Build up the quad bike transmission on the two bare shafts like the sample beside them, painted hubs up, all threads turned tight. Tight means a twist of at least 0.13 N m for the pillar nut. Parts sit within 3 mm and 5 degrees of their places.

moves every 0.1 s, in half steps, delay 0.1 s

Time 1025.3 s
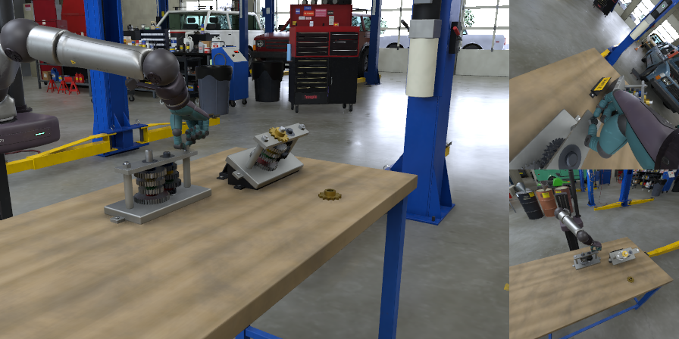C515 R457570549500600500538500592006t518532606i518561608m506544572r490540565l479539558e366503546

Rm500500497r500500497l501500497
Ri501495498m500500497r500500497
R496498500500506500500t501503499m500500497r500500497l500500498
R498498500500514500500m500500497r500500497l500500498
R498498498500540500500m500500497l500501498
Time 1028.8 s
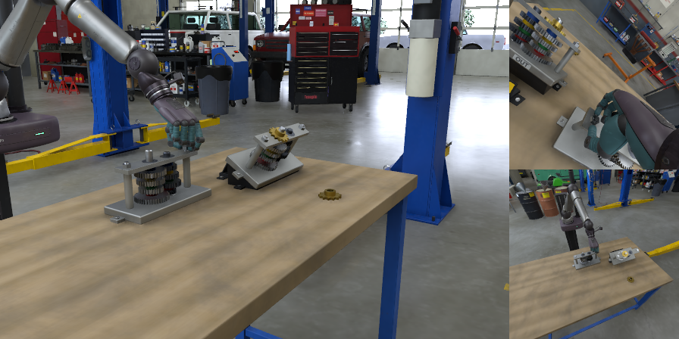C515 R456571549498600500591502459011t517529606i517565608m507543573r490539563l478540556e363468586

R502490498500396498500r500500502
R502490498502390498500l500500502
R502490496502378498500r500501502
R502490496502368496500
R500492496502360496500l501499502
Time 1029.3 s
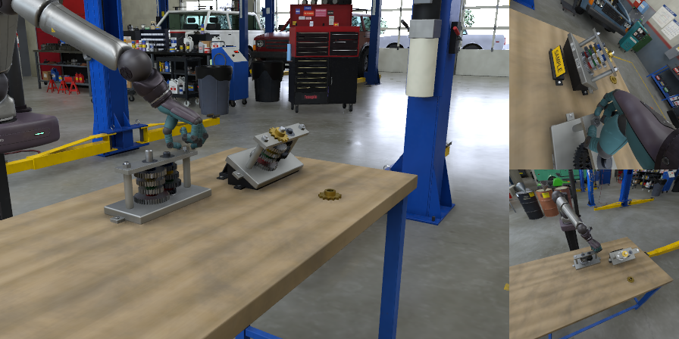C515 R457570550498600499592502539011t517529607i517565608m507543574r490540565l478540558e355481553

R498494496504362498500t500505500i500495500
R494498496504386498500t500504500r500500501
R494500497504420500500t500500499i501495500
R494500499502462500500t500499499i500500499
R494500499500502500500t501502498i501497498m500500499r500501498l500500499
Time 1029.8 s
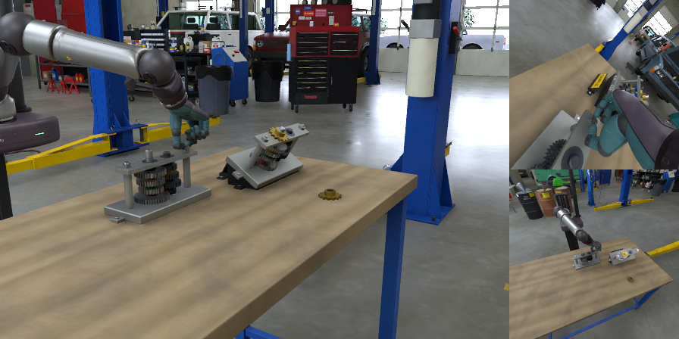C515 R458570549500600500542500591007t517530606i518561608m507543574r490540566l479539560e365501546

R496498498500554500500m500500497r500500497l500500497
R496498498500598500500t500504499i500496499r500500497
R494498497502626500500t500505499i501495498m500500497r500500497l501500497
R494500499502638498500t500506498i501494497m500500497r500500497l501501498
R494502499500634498500i501493497m500500497r500500497l501501498
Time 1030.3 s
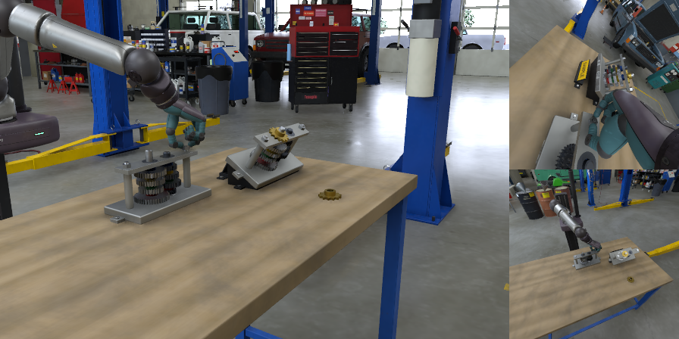C515 R457570549499600500588501547005t518532606i518561608m507543570r490540562l479540556e355484550

R494502501500628498500t500507497i501492496m500500497r500500497l500500498
R494502501500618498500t501507497m500500497l500500498
R494502501500608498500t501508497i502491496m500500497r500501498l500500498
R496502502500600500500
R496502502500598500500m500501498r500501498l500501498
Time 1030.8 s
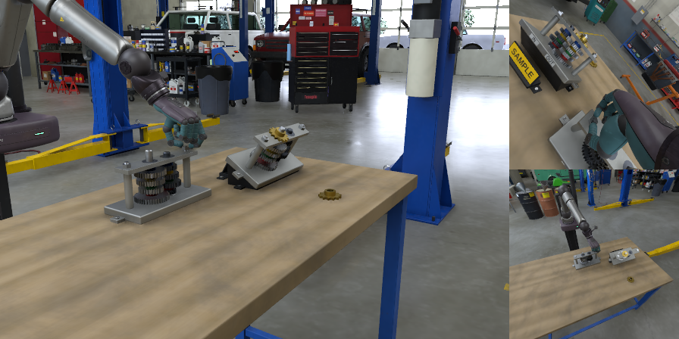C515 R457570549500600501593501464005t518533605i518562608m507543565r490541559l479540553e361468582

R496502504498600500500e574536697
R496502504498602500500
R498500504498612502500t499508497i501490495m500501498r499501499l500501499
R498500504498626502500
R498500504498636502500
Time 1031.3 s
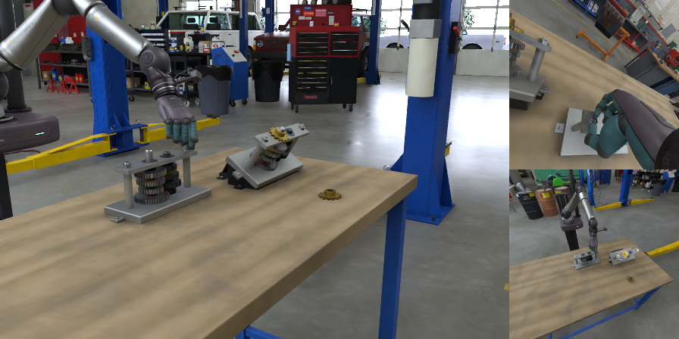C515 R456570549500600502541502409006t519533605i518561607m507545563r490542557l478542551e375480617

R500500504496640502500t499507498i501492496r500501499
R498500504496618502500t500503499i501497498
R498500504498588502500t501500500i500501500r500499500
R496502504500552502500t502497500i500503500r500499501
Rt501496501i499504500
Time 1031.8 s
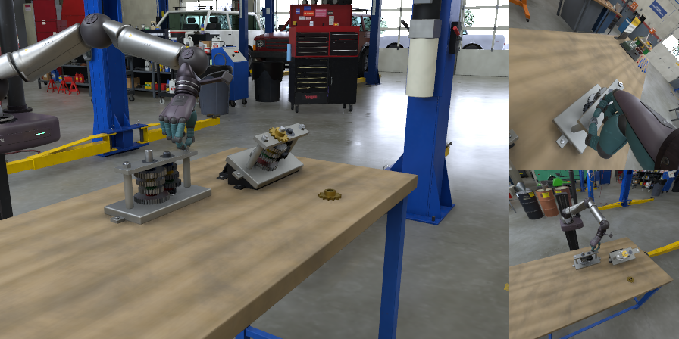C515 R456569549501600500465500406007t518532606i518561607m507545563r490541556l478542551e387499620

hold
Rt500499499
Rt500500499i500501500m500499503r500500502l500499501
Rt499500499m500499507r500498503l501497503
Rt499500500m500498507r500499506l501498505
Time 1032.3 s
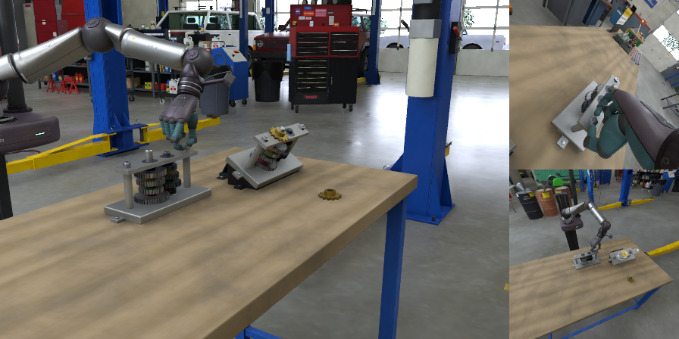C515 R456570549500600500462500408011t518529606i518565607m507544566r490541558l478541552e388501619

Rm500499507r500499504l500500504
R500500500t500500501m500500505r500499503l500500503
Rr500500502
Rr500500502l500500502
Rm500500501l500500502
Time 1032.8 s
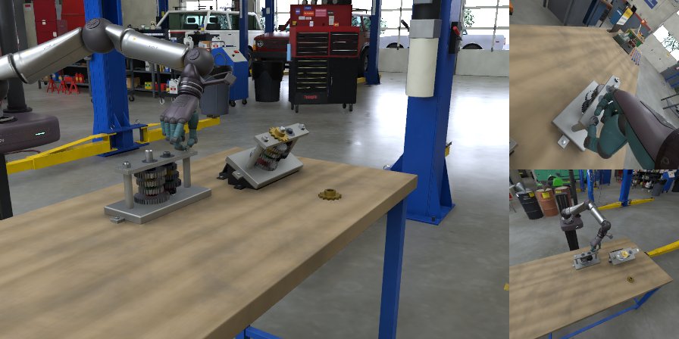C515 R457570549500600500462500408011t518529606i518565607m507544573r490540564l478540558e388501619

Rr500500502
hold
Rr500501501l501500501
R496498500500498500500
R496498500500490500500
R498498500500468500500
R498498498500426500500
R498498498500390500500
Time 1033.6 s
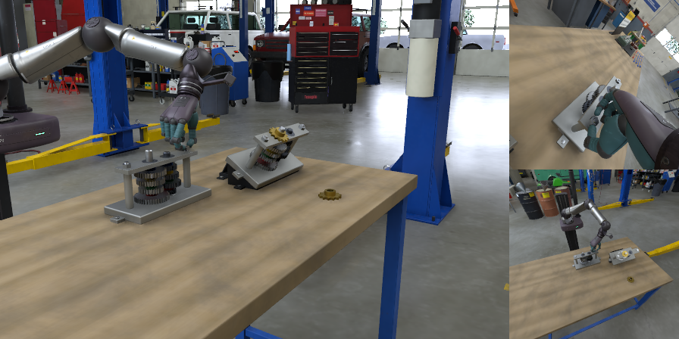C515 R457570549500600500472500404011t518529607i518565607m507543574r490540566l479540559e385497621

R496496498500368500500
R496498500500364498500
R496498498498370498500
R498498498498380498500
R500494500498390496500
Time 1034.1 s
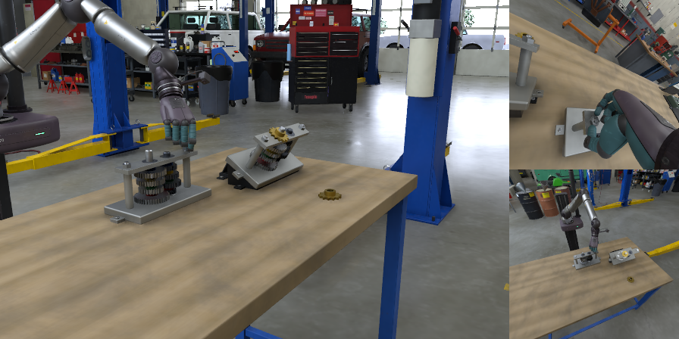C515 R456571549498600501559502419011t518529607i518565607m507543574r490540566l479540559e372474608

R500492500498396496500
R500490500498400496500
R500490498500400496500
R502490498500396496500
R502490496502390496500
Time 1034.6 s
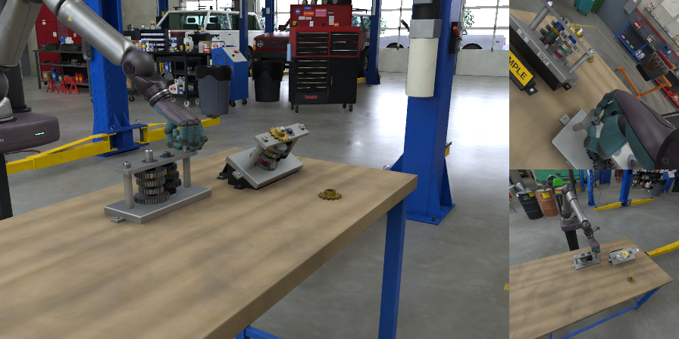C515 R457571550498600500598502482011t518529607i518565607m507543574r490540566l479540559e358471571

R501490494502380496500
R501490494502368498500
R499490494502362498500t499500500
R497494494504364498500i500496501
R494498496504392498500
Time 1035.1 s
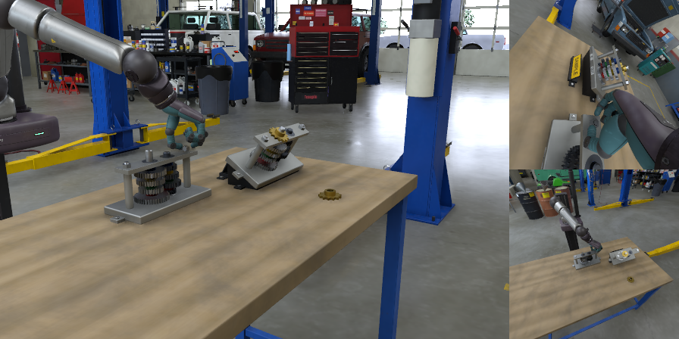C515 R458570550499600499574502567011t518528607i518565607m507543574r490540566l479540559e359493546

R494500497504426500500i501495500
R494500497502468500500t500502499i500499499
R496498498500506500500t501506498i501496498m500500499r500500499l500500499
R496498498500558500500t501509497i501494497m500500497r500500497l500500497
R496498498500602500500t501510497i501492496
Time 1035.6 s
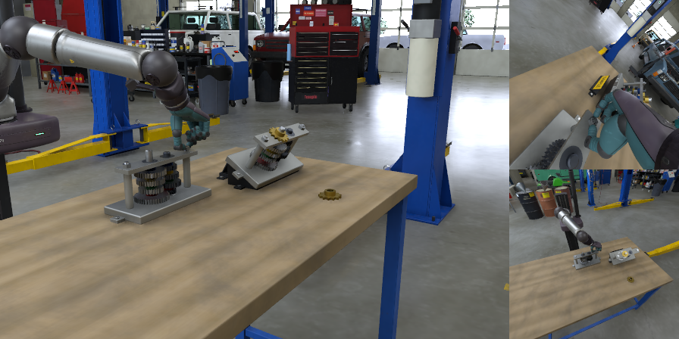C515 R458570549500600500547500588006t517531606i518561607m507543573r490540565l479540559e363499545

R494498499500630500500i501492496m500500497r500500497e435376537
R494500499500638498500t500508497m500500497r500500497l501501498
R494500501500634498500t501509496m500500497l501501498
R494502501500626498500i502491496m500500497r500500497l501501498
R494502501500616498500i502491495m500500497r500500497l500500498
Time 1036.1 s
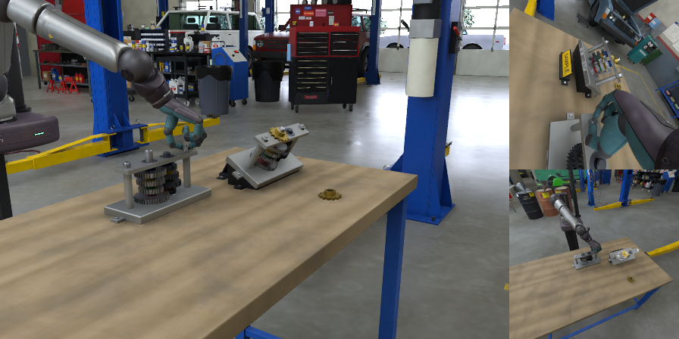C515 R457570549499600500598501517005t517532606i518561608m507544568r490540561l479541555e355474561

R496500504500608498500m500500497l500500498
R496500504500600498500m500500497r500501497l500500498
R496500504500598498500
R498500504500600500500m500501498l500501498
R498500504498604500500
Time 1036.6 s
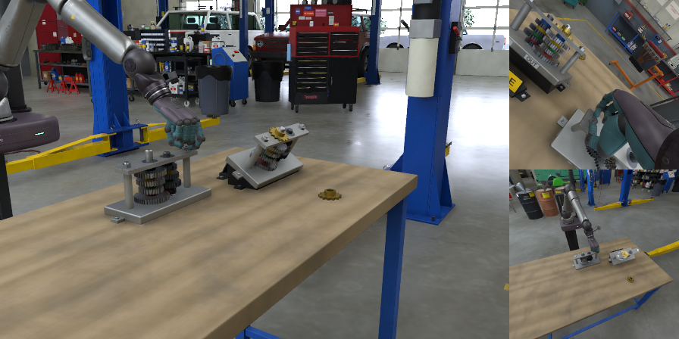C515 R456570548500600502583501444005t518533606i518561607m507544564r490541557l479541552e367470598

R499498506498614502500m500501499r499501499
R499498506496626502500
R501498506496636502500
R501498506496638502500t499507497i501493497r500501500
R501498506496616502500t500503499i500497499
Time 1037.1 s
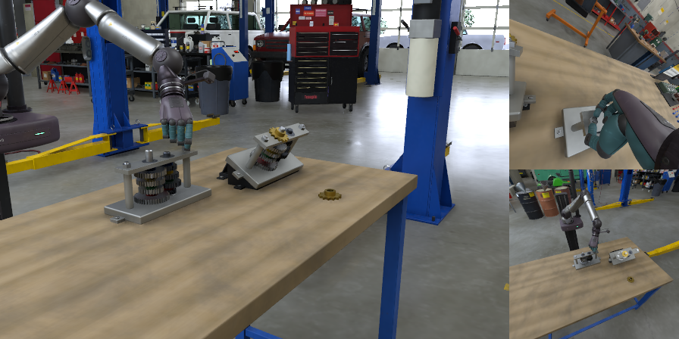C515 R456570549500600501510501400006t518532606i518560607m507545563r490542556l478542551e382491622

R498500504498584502500t501499500i500501500r500499500
R498500504500542502500t502497500i500503500r500499500
R496500502500502502500t502496501i500504500
R498500502500452500500t501497501e480468528
R498498502500406500500t500498500
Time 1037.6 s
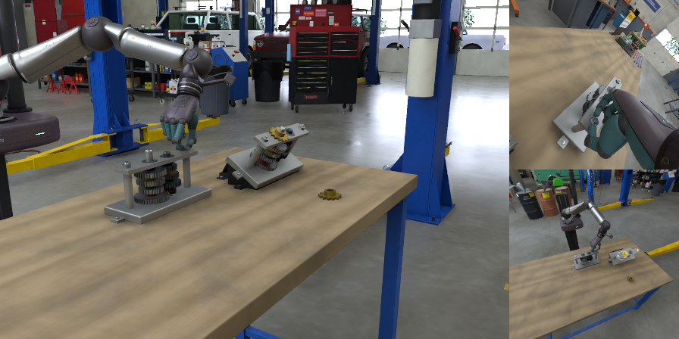C515 R457570549500600500469500405010t519529607i518564608m507545563r490541556l478542551e386498621

R496496500500374500500t500500499m500499504r500499502l500499501
R496498500500362500500t499500499m500500506r500499506l501498505
R496500500498366500500m500500506r500499505l500499504
R498500500498376498500t499500500m499500506l500499503
R500498502498386498500i499501500m499499505r500500502l500500502
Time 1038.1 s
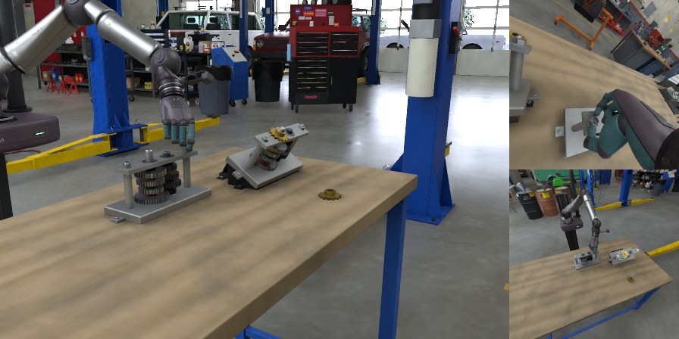C515 R456571549499600501553502415011t518528606i518565608m507544569r490540561l478540555e373476611

R500494502498394498500m500499504r500500502
R502492502498400498500m500500502r500500502l500500502
R502492500500400496500r500500502
R502492500500396496500r500500502l500500502
R502490498502392496500r500500502
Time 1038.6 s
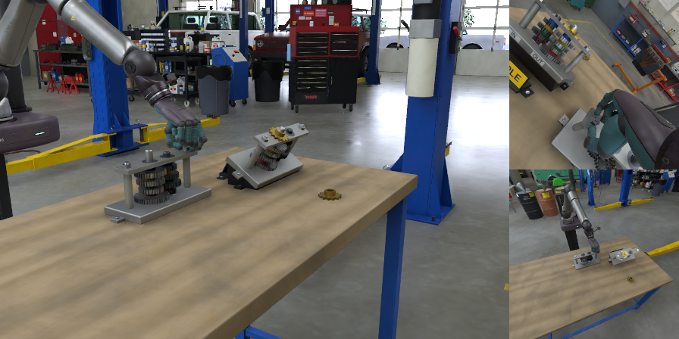C515 R457571549498600500597502475011t518528606i517565607m506543574r490540564l478540557e359470574

R502490498502382498500
R500490496502372498500
R501492494502362496500l501499501
R499494494502360496500t500502500i500498500m500500501
R496496496504378498500t500501500i501495500
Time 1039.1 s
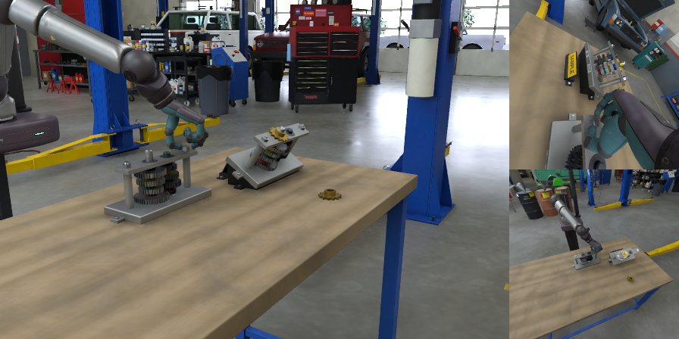C515 R458570550499600499580501560012t518528606i517566608m506544574r490540566l479539559e358491547

R494498497504410500500t499500500
R494500499502444500500i501495500
Rt500502499i500499499
Rt500506499i500496498m500500498r500500498l500501498
Rt501509497i501494496m500500497r500500497l500500497
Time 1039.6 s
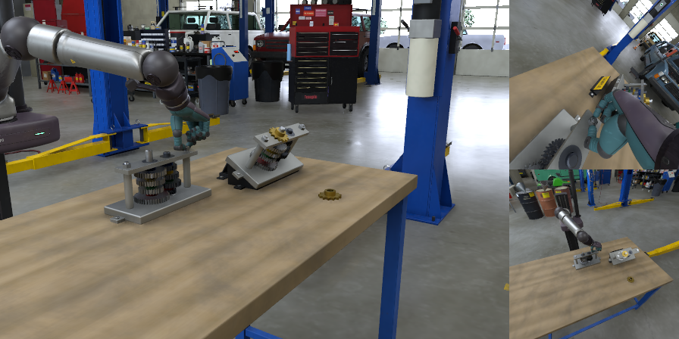C515 R458570549501600500539500592008t517530606i518561608m506543574r490540566l479539559e366503546

Rt501509497i501492496m500500497l501500497
Ri502491496m500500497r500500497l501501498
R496498500500502500500t501508497m500500497r500500497l501501498
R496500500500510500500m500500497l500500498
R496500500500530500500m500500497r500500497l500500498
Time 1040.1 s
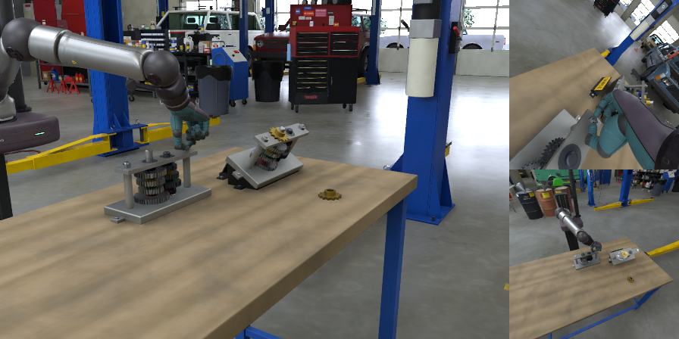C515 R458570549500600500539500592005t518533606i518561608m506544570r490540561l479540555e366502546

R496500500500570500500
R496500500500606500500t500508496i501490495m500500497r500501497l500501498
R494500499500630500500
R494502499502638500500m500500497l500501498
R494502501502634498500i502491495r499501499
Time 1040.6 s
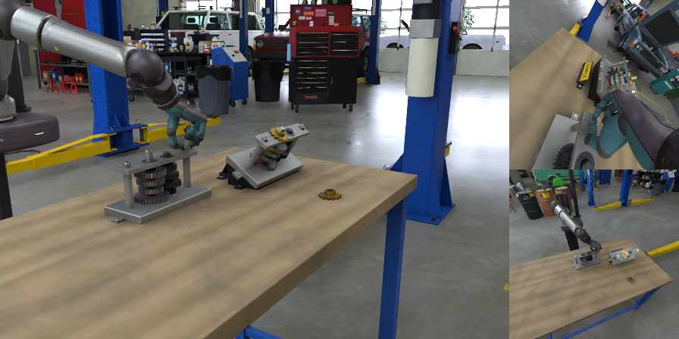C515 R457570549499600499585501552005t518532606i518561608m506544565r490541558l479541553e355483550

R494502501500626498500
R496502504500616498500m500501499r500501499l500501499
R496502504500606498500
R496502504500600498500
R498502504498600500500m500501499r500502499
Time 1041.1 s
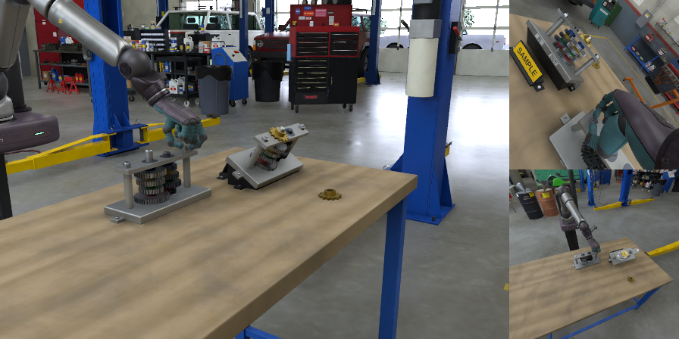C515 R457570549499600501595501469005t518533605i518561608m506545563r490542556l478542551e362469583

R498502504498600500500
R498500504498604500500e573568685
R498500504498616500500
R500500504498628502500
R500500504498638502500
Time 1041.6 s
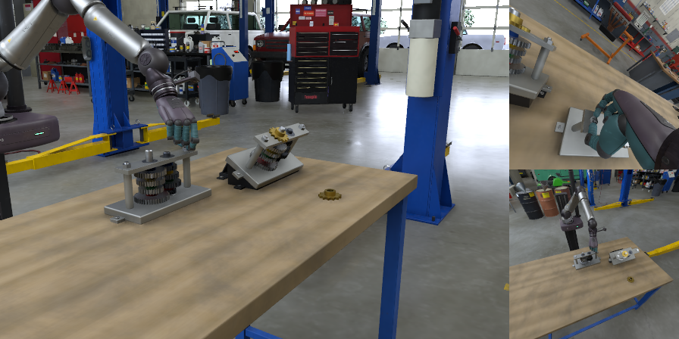C515 R456570549500600502546502411006t518533605i518561608m506545562r490543556l478542551e377482618

R500500504496638502500t499506498i501493497
R500500504496614502500t500502499i500497499
R498500504498580502500t501499500i500501500
R498502502500536502500t502496500i500504499
R498502502500498500500t501496501i500504500
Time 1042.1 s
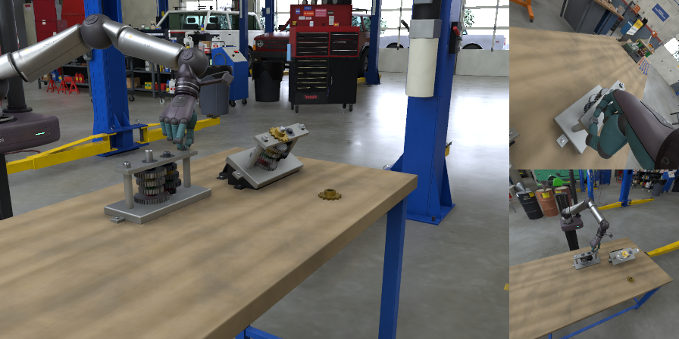C515 R457570549500600500467500405006t517532605i518561608m506545562r490543556l478542551e387501620

R498500500500446500500i500503500
R496498500500402500500t500499500m500499502r500499502l500499501
R496496500500374500500m500498506r500498504l500498504
R496498500500362500500t499500500i499500500m500498507r500496505l501497504
R498500502498368500500m500499507r500498506l501498505
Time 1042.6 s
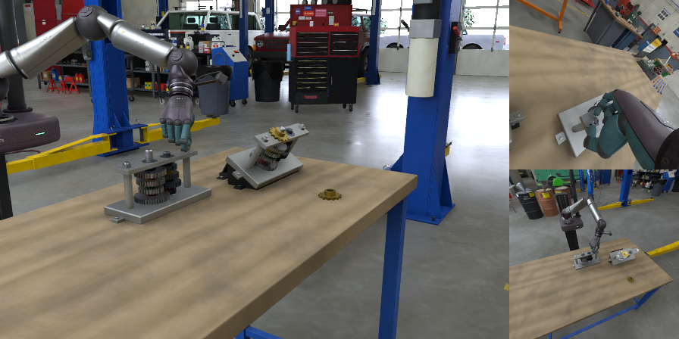C515 R457571549500600501519501402011t518529606i518565608m506544566r490542558l478540553e378485620

R498498500498376498500m500500506l500500503
R500496502498386498500r500501503l500500503
R500494502498394496500i500501500r500500502
R502492502498400496500r500500502e433472320
R502492500500400496500i500501501l501500501e435498318
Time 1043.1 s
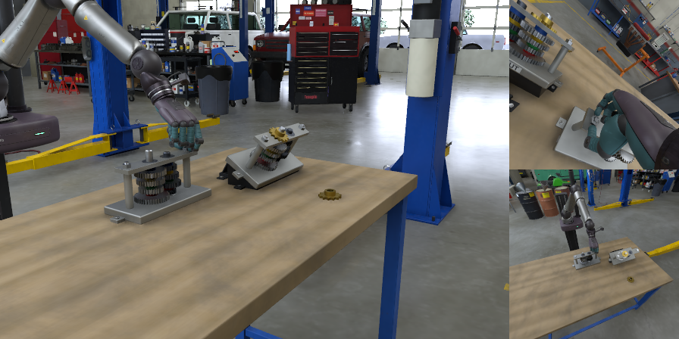C515 R456572549498600500587501450011t517529606i518565607m506543573r490540564l478539558e365469589

R502492500500396498500e439526318
R502492498502392498500l500500501
R502492498502382498500
R500492496502370496500
R498492496502362496500
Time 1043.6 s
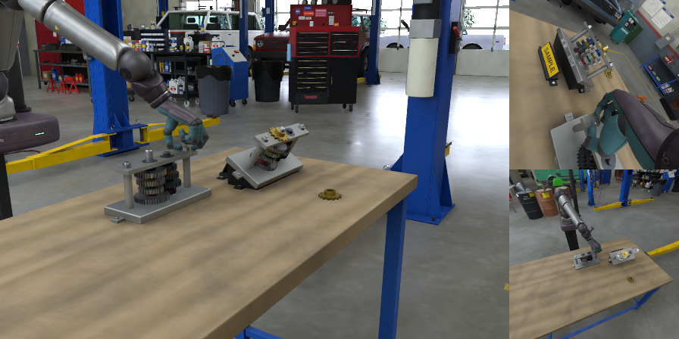C515 R457571550498600499596502526011t517529606i518566608m506543573r490540565l478539559e356480555

R498492496504360498500i500496500m500500501r500500501
R496496496504382498500i500495500
R496498498502414500500i501495500
R494500497502456500500t500502499i500499499
R494498499502492500500t500505499i500497498m500500499r500500499l501500499
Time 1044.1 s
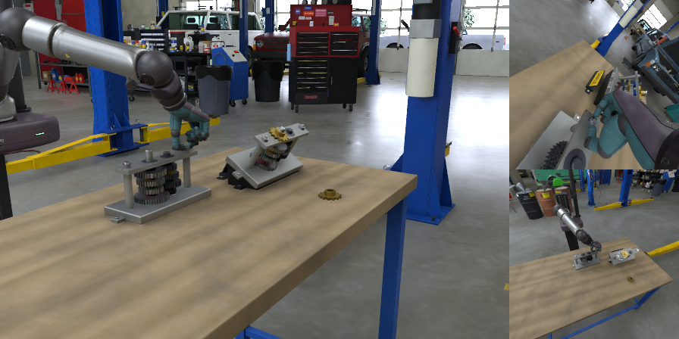C515 R458570549500600499545500589009t517529606i518561608m506543574r490540566l478539559e366500548

R494498497502544500500t501507498i501495497m500500497r500500497l501500498
R496498498500590500500l501500497
R496498498500624500500t501506498i501494498m500500497r500500497
R494500499500636500500t500507497i501493497m500500497r500500497l500500498
R494500501500636498500t500508497i501493497m500500497l500500498
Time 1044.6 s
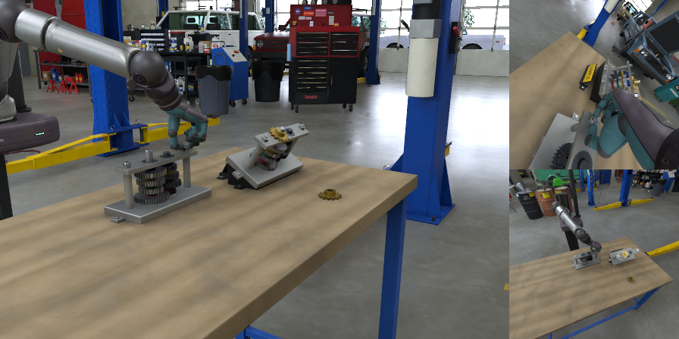C515 R458570549499600500581501559006t518532606i518561607m506543571r491540563l479539556e356484550

R494502501500630498500t500509496i501492496m500500497r499500497l500500498
R494502501500622498500t501509496i502491496m500500497r499500497l500501498
R496502502500610498500
R496502504500602498500m500500497r500501498l500501498
R496502504500598498500
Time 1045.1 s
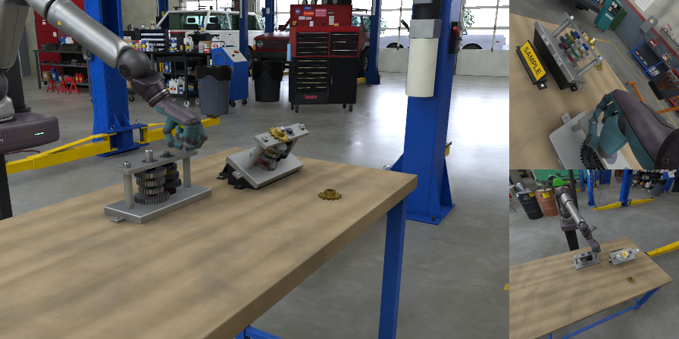C515 R457571548499600501597501474005t518533606i519561608m506543566r490540559l478540553e362469581

R498500504498600500500e573534701
R498500504498602500500i501490495m500501498r500501498l500501499
R498498504498612500500
R500498504498624500500
R500498504496636502500
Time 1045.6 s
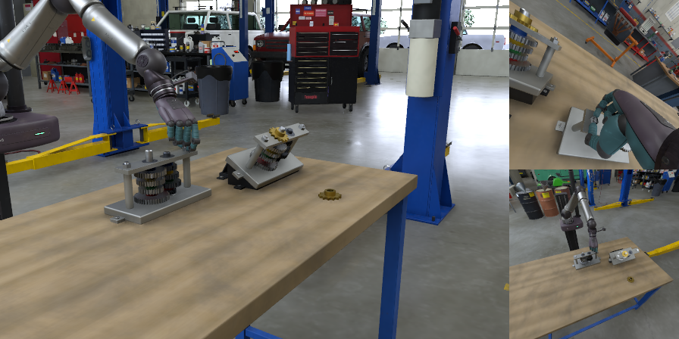C515 R456571549500600502553502415005t518533605i518561608m506544563r490542557l478541551e376481618

R500498504496640502500t500508497m500501500r500501499
R500498504496624502500t500504499i501496498r500501500
R500498504498594500500t501500500i500501500m500499500r500499500
R498498504498560500500t501498500i500503500m500499500r500499500
Rt501496501i499504500
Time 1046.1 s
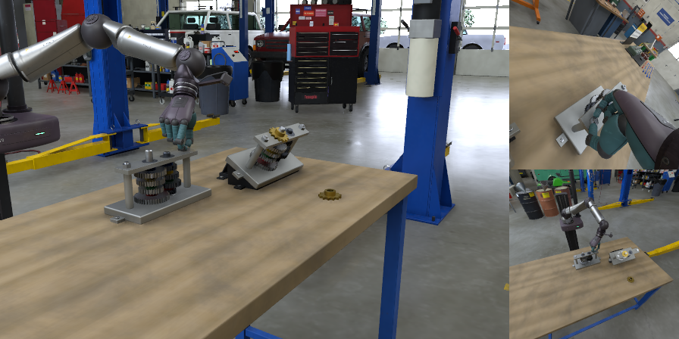C515 R457570549501600500470500405006t517533606i518561608m506544563r490541556l478541551e388501621

R496500502500512502500
Rt500498500m500500501r500500501l500500501
Rm500499506r500498503
Rm500500507r500499505l501498505
R498498500500498500500m500500506l500499504
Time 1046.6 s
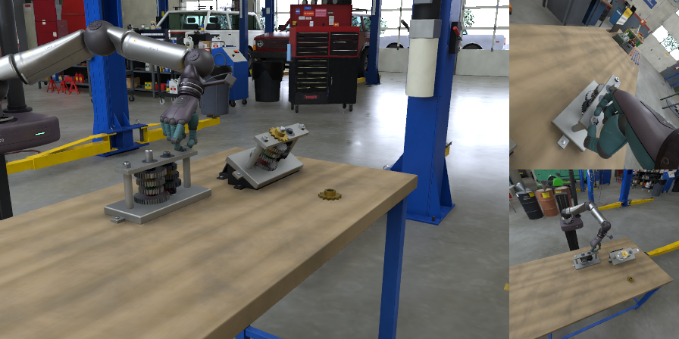C515 R456571549500600500462500408010t518529606i517565608m506543566r490540558l478541552e388503620

R498498500500490500500m500500506r500500503l500499502
R498498500500474500500r500501504l500500502
R498498500500436498500t499500500m500500503
R496498498500398498500r500501503
R496498498500370500500r500500502l500500502
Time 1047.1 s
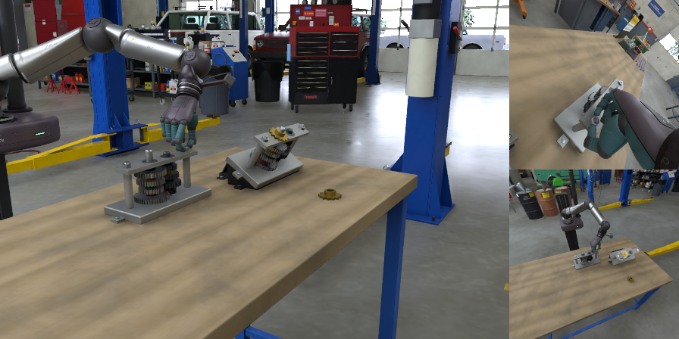C515 R457571549500600500483500401010t518529606i517565608m506543574r490541564l478540557e384495624

R496500498500362500500
R496500498498368498500
R498498500498378498500l501500501
R500496502498388498500l501499501
R500496502498396498500i500501500
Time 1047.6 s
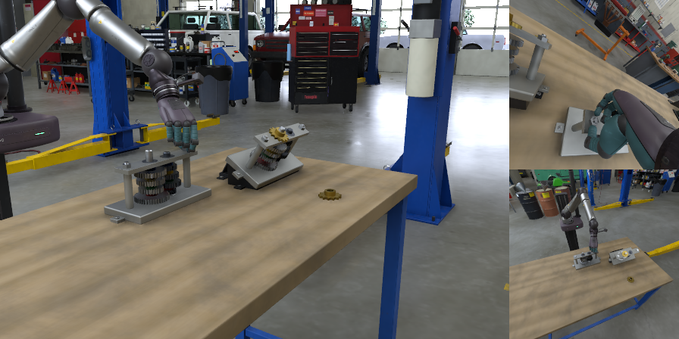C515 R456571548498600501569502428010t517529606i518565607m506543574r490541566l478540559e370473604

R500494502498400496500
R500494500500400496500
R502494500500396498500i500501501
R502492498502392498500
R500492498502382498500e467582343
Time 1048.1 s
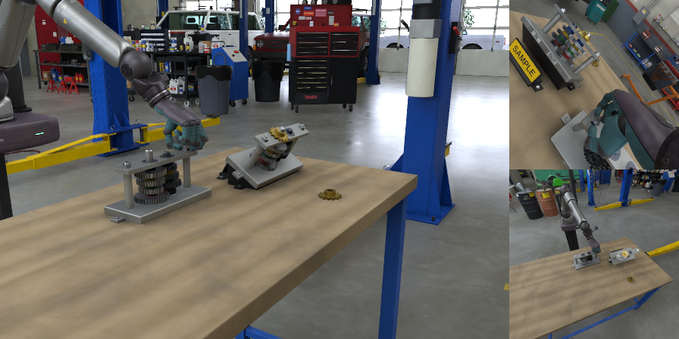C515 R457572549498600499600502494011t517529606i518565607m506543574r490540566l479539560e358473566

R500492496502370496500i499501501e493604369
R498492496502362496500
R498494496504360498500i500495500
R496498496504384500500
R494502497504418500500i501494500
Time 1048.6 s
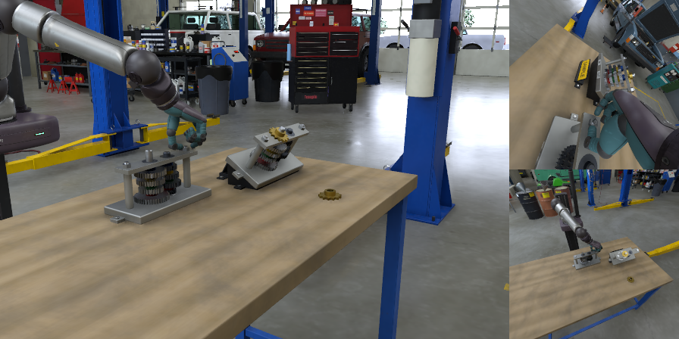C515 R458570549500600499563501578010t517529606i518564608m506543574r490540566l479539560e363496548

R494500499502460500500t500501500i500499499
R494498499500498500500t501505499i501497498m500500499r500500499l500500499
R496498498500548500500t501508497i501494496m500500497r500500497l500500497
R496500498500594500500t501510496i501492496l501500497
R494498497502626500500m500500497r500500497
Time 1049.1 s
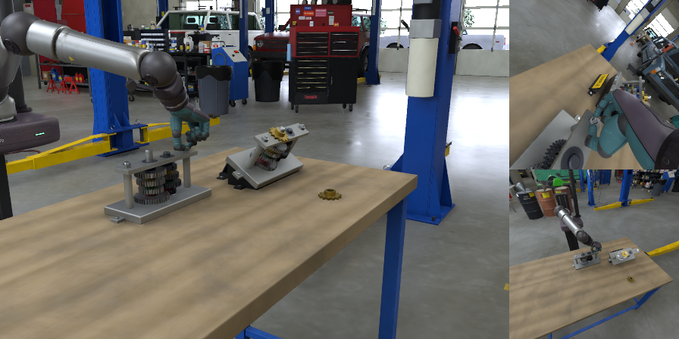C515 R458571549500600500555500583006t518531606i518561607m506543572r490540564l479539558e361494547

R494500499502638500500i501492496m500500497r500500497l501501497
R494500501502636500500i502491496m500500497
R494502501500628498500m500500497r500500497
R494502503500618498500m500500497r500500497l500500498
R496502504500608498500
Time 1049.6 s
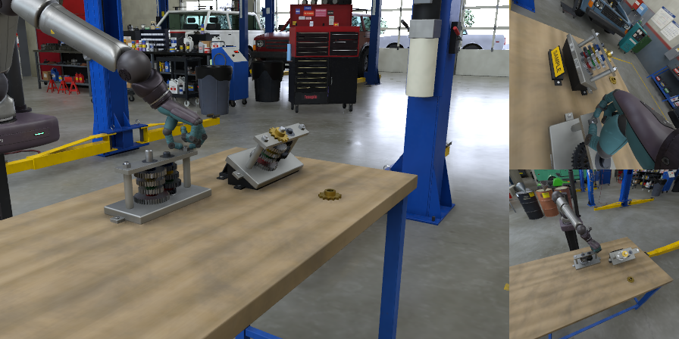C515 R457571548499600500600501503005t518532606i519561607m507543567r491540560l479540554e357472568

R496502504500602500500m500500497r499501497l500500498
R496502504498598500500
R498502504498600500500
R498500504498602500500m500501498r500501499l500501499
R498500504498612502500
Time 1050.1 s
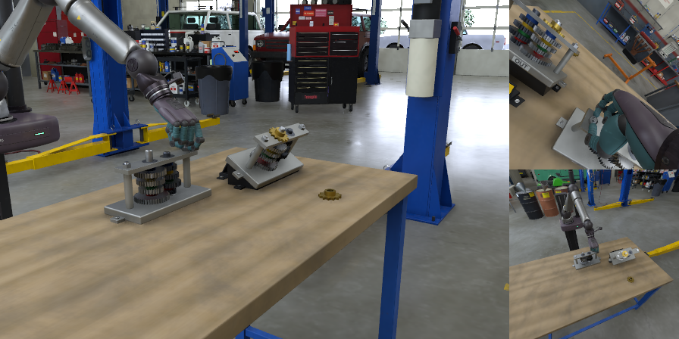C515 R456571548500600502576501435005t519533605i519561607m507544564r490541557l479540552e370473605

R499498506498624502500
R499498506496636502500m500501500r500501499l500501499
R501498506496640502500t499507497i501492496l500501500
R501500506496620502500t500503499i500496498
R500500504498590502500t501500500i500501500m500499500r500499501l500499501
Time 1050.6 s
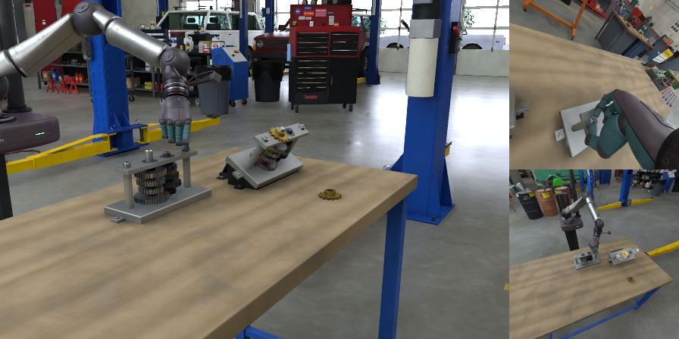C515 R456571549501600501494501400006t517532606i519560608m507545563r490542556l478542551e385497623

R498500504498556502500t502497501i500503500
R498500504500528502500t501496500i500504500
hold
Ri500502500m500500502r500500501l501500501
Rm500499506r500499504
